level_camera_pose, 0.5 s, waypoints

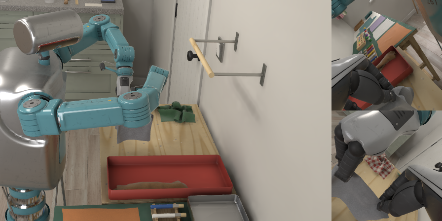R -13 845 1604, 0 100 0, -18 0 98, 0, tips 14 37 125, 17 51 126, 4 49 124. L -108 843 1589, 0 100 0, -18 0 98, 0, tips 12 -36 126, 17 -50 125, 3 -52 126. Base. Camera 1019, 3 46 89, 100 -8 0
R497711651500600500482500598000t500500500i500500500m500500500 L473711647500600500482500598000t500500500i500500500m500500500 B500500500

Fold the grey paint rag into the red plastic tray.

Rt503522491i502485494m501496497 Lt505473490i503515494m501508496
